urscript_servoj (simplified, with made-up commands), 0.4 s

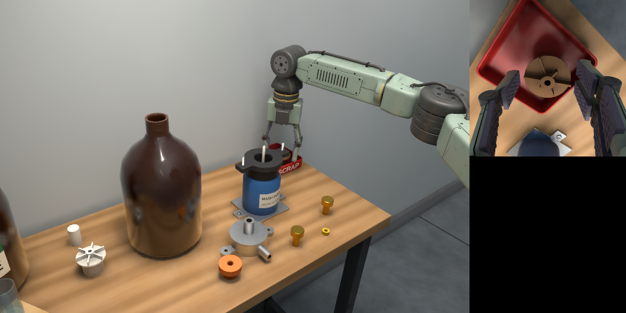R joints 23 95 -91 55 95 -92 -115, 894 53 52, 0 0 -100, -55 -83 0, 65. Torso joints 589. Base. Camera 50 493 584, 81 -30 -51, -33 -94 3
servoj([0.3991, 1.6643, -1.5892, 0.9536, 1.6569, -1.6108, -2.0029])
rq_move(116)
set_torso([0.589])
set_base([0.000, 0.000, 0.0000])

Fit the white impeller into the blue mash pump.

servoj([0.4160, 1.6952, -1.5910, 0.9882, 1.6796, -1.6117, -1.9933])
